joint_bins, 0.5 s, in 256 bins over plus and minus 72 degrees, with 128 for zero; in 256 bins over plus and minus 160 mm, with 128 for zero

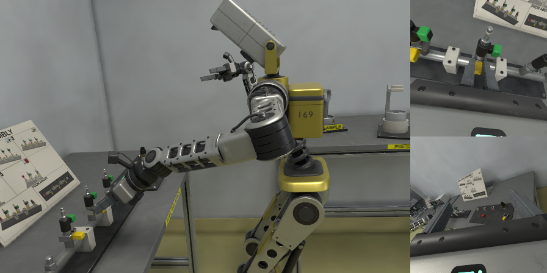R joints 13 41 51 134 -79 82 13, 350 -305 348, 77 63 -7, 58 -74 -34, 110. L joints 86 100 -103 115 -143 28 57, 458 489 91, 82 13 -56, 15 -99 0, 15. Torso joints 387. Base. Camera -28 1153 472, 26 -93 -27, -96 -25 -7

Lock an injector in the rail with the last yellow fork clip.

128 128 129 128 128 128 128 255 128 131 128 131 128 129 128 74 128 128 128 128
